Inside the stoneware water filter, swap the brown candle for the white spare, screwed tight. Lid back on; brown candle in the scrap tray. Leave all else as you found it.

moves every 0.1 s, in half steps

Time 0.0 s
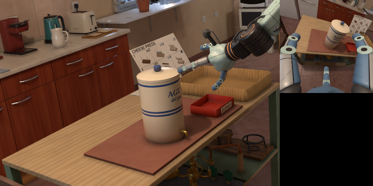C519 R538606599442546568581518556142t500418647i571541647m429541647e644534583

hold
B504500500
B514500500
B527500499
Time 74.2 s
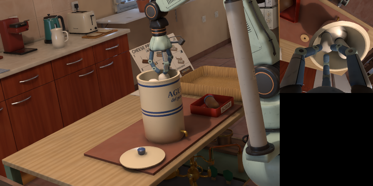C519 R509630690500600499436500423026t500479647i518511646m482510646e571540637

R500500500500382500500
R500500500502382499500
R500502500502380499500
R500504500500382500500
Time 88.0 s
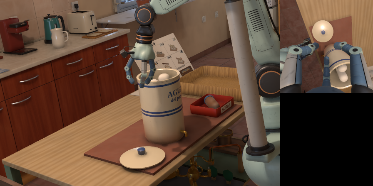C519 R486624640480598498487499599047t500468647i528515647m473516646e579535624

R487606473507464508500
R496616489507474506500
R499622498507480506500
R500618500507484506500
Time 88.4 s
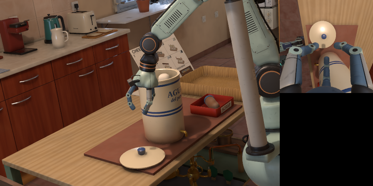C519 R484652636475597499464492593047t500468647i528515647m473516646e570538626

R502614499507484506500
R500608500507484506500
R500586500504488505500
R502568499503490503500
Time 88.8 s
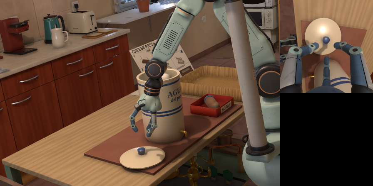C519 R484673636472596499454487588047t500468647i528515647m473516646e556544629

R502544499503494501500
R500526500503496501500
hold
hold
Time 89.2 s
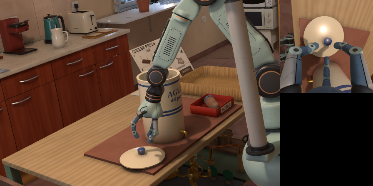C519 R484678636471596500452485586047t500468647i528515647m473516646e551547629

R500500500
hold
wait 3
R494522500
R485544501
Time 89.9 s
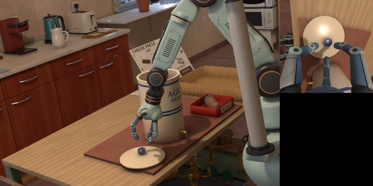C519 R483682636471596500452485586047t500468647i528515647m473516646e550548630

R482558503
R481558501
R485550499
R489534500
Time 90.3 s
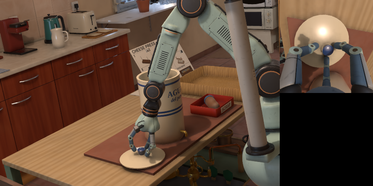C519 R480693636471596500452486586047t500468647i528515647m474516646e539556632

R496518500
R497510499t500505500i495498500m502498501
hold
hold
